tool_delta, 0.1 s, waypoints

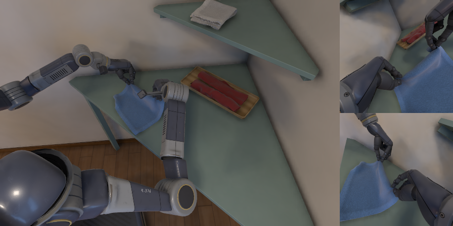R -82 674 573, -22 97 14, -15 -17 97, 0, tips 15 50 122, 25 62 125, 4 40 121, -10 43 56, -22 42 51. L -213 682 688, 21 98 -6, -80 13 -59, 0, tips 14 -36 126, 24 -49 125, 7 -52 126, -10 -43 56, -22 -42 51. Base. Camera 776, -4 81 59, 100 5 0

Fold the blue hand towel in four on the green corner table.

R489504513499501500501t502515493i497489496m500498499r500500500l501499501 L495492517500500500499t504474490i496512495m498511494r500500500l500500500 B500499500
